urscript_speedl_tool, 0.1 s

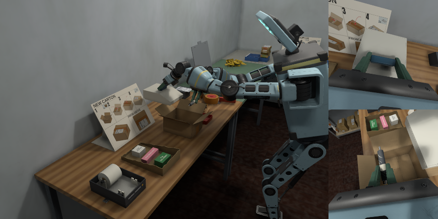R 183 648 1499, -38 74 -55, -83 -1 56, 16. L -15 575 1563, -58 71 39, 56 0 83, 64. Base. Camera 859, 0 43 90, 100 1 0

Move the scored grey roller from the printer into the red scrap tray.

speedl(in_tool([-0.061, -0.001, -0.051, -0.23, 0.00, 0.25]), a=5) # right
rq_move(255) # right
speedl(in_tool([0.000, 0.000, 0.000, 0.00, 0.00, 0.00]), a=5) # left
rq_move(131) # left
set_base([0.000, 0.000, 0.00])
